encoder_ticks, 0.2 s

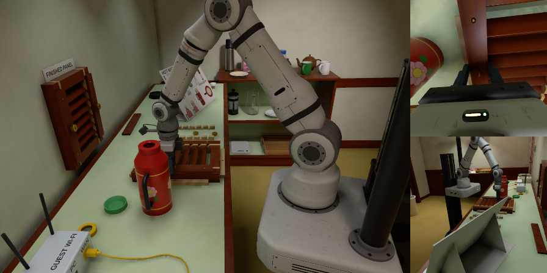R joints 9 32 117 0 31 155, 523 -76 853, 0 0 -100, 27 -96 0, 44. Torso joints 484. Base. Camera 107 694 1401, 31 -84 -44, -94 -33 -3
2154,2415,3374,2050,2404,3810,44,484,0,0,2048

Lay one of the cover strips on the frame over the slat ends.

2154,2415,3374,2049,2405,3811,52,484,0,0,2048
